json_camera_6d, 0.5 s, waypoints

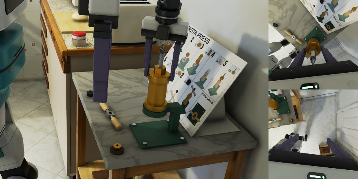R -61 -22 661, -8 89 46, 3 46 -89, 128. L 76 -47 1059, -9 89 45, 96 19 -20, 68. Base. Camera 658, 8 -89 -45
{"right": {"position": [-0.061, -0.022, 0.661], "rotation": [0.996, 0.061, 0.060, 0.025, 0.458, -0.888], "gripper": 0.128}, "left": {"position": [0.076, -0.047, 1.059], "rotation": [0.268, -0.416, 0.869, 0.960, 0.195, -0.203], "gripper": 0.068}, "base": [0.000, 0.000, 0.000]}

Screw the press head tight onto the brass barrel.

{"right": {"position": [-0.061, -0.022, 0.661], "rotation": [0.996, 0.061, 0.060, 0.025, 0.458, -0.888], "gripper": 0.128}, "left": {"position": [0.076, -0.047, 1.059], "rotation": [0.974, -0.026, 0.225, 0.211, 0.463, -0.861], "gripper": 0.060}, "base": [0.000, 0.000, 0.000]}
